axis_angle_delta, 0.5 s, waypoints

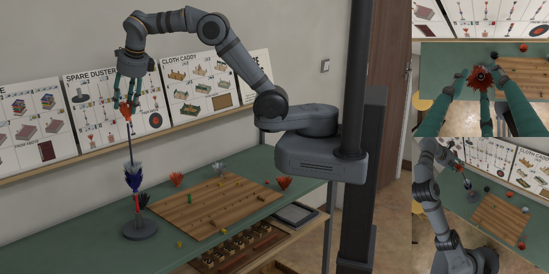R 690 149 518, 36 -14 -92, 27 -93 24, 54. Base. Camera -136 1270 888, 40 -85 -35, -91 -41 -4

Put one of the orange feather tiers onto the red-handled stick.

position: 0.5 -0.2 -0.6; rotation: -0.51 -0.83 -0.23 0.1; gripper: 3.9
base: 0.0 0.0 0.0
